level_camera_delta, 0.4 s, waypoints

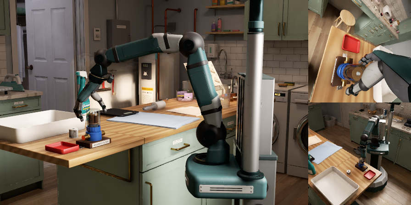R -252 295 1655, 24 92 30, -92 31 -22, 84, tips 16 -3 125, 22 96 125, 4 96 125. Base. Camera 425, 0 15 99, 100 0 0

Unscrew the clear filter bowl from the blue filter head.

R499496500475568536485t499508500i500490500m500491500 B500500500
